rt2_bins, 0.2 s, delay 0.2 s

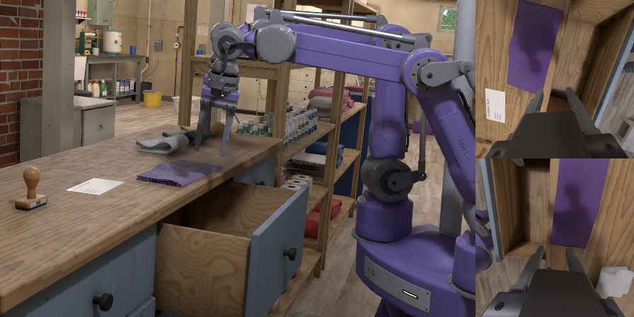R 397 -340 1131, 0 0 -100, 69 -72 0, 45. L 482 -192 1120, 6 -13 -99, -89 45 -12, 46. Camera 1070 1073 1381, -45 -87 -20, -89 45 8

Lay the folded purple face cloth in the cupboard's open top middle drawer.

0 128 128 128 128 128 128 112 140 122 132 133 123 103 109
